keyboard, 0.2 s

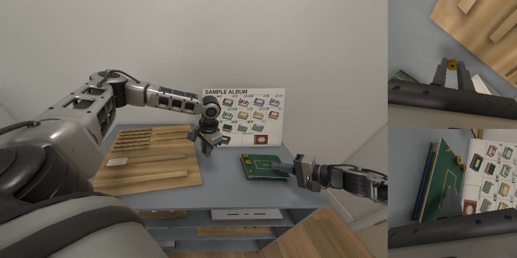R 329 434 325, -58 50 64, -34 -86 37, 0. L 51 404 374, 0 100 0, -54 0 84, 21. Base. Camera 497, 0 60 80, 100 0 0

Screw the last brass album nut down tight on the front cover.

L> d32 r2 s8 q13 x6
